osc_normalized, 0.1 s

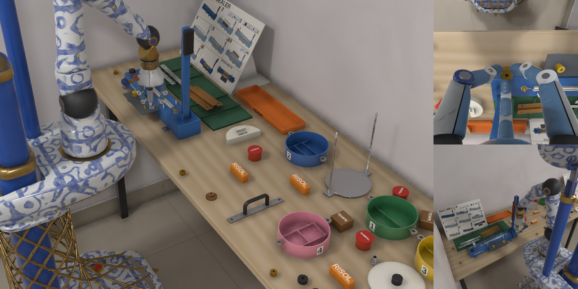R 330 74 146, -1 0 -100, 50 86 0, 14, tips 0 -14 146, 14 8 146, -13 8 146. Base. Camera -400 -1564 1245, 42 70 -58, 86 -52 0

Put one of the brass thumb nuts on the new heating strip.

[0.000, 0.000, 0.000, 0.000, 0.000, 0.000, 1.00, 0.000, 0.000, 0.000, 0.000, 0.000, 0.000, 0.000, 0.000, 0.000, -0.001, 0.075, 0.000]
